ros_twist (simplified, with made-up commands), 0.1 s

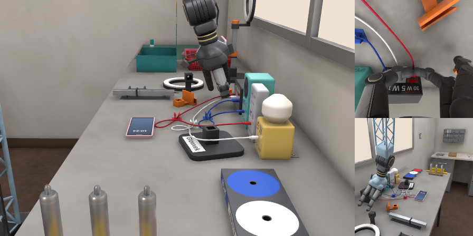R 695 255 40, 30 12 -95, -21 98 5, 0, tips 0 -12 158, 30 104 172, 0 9 161, -30 105 171. Camera 722 -829 351, -15 93 -34, 99 16 1

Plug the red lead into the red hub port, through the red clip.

twist: {linear: {x: 0.007, y: 0.002, z: -0.001}, angular: {x: 0.00, y: 0.00, z: 0.00}}
gripper: {position: 0.000}
thumb: {thumb_x: 0.000, thumb_y: 0.000, thumb_z: 0.000}
index: {index_x: 0.000, index_y: 0.000, index_z: 0.000}
middle: {middle_x: 0.000, middle_y: 0.000, middle_z: 0.000}
ring: {ring_x: 0.000, ring_y: 0.000, ring_z: 0.000}
